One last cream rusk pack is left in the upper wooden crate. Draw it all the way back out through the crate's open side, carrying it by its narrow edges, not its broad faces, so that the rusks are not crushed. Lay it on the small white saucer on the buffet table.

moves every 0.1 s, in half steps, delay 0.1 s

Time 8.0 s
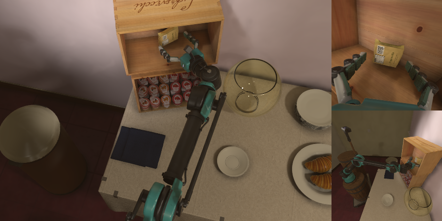C564 R494815486445517582583500556110

R485496519500506500500
R491494510500504500472
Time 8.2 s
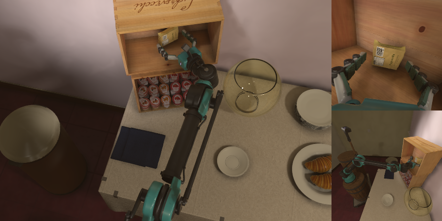C564 R493815488446518582583500555110

R494496503
R494496500
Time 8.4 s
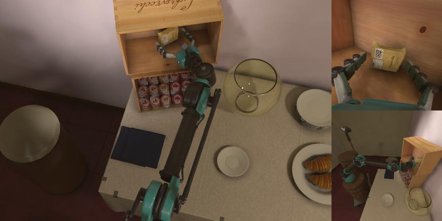C564 R492815490448518583585500553110

hold
hold
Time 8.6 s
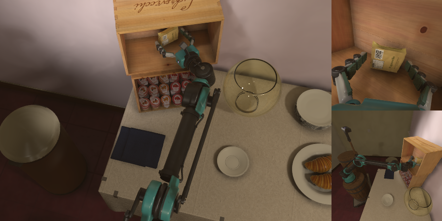C564 R491815491448518584585500553104

hold
hold
